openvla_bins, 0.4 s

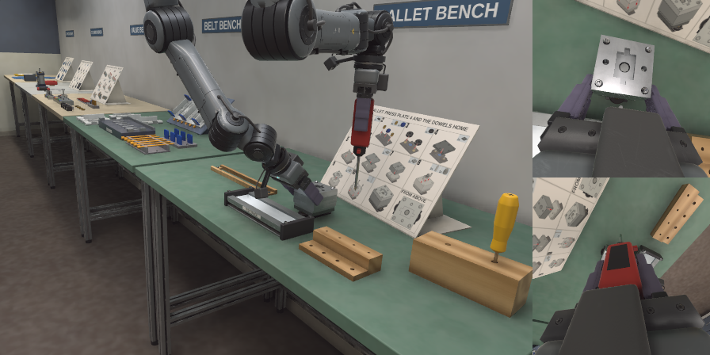R 221 -124 953, -4 96 28, -29 26 -92, 46. L 101 42 1064, 55 58 61, 59 25 -77, 80. Base. Camera 408, 4 -96 -29

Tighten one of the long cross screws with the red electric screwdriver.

100 116 173 129 100 120 98 128 128 128 128 128 128 190 128 128 128
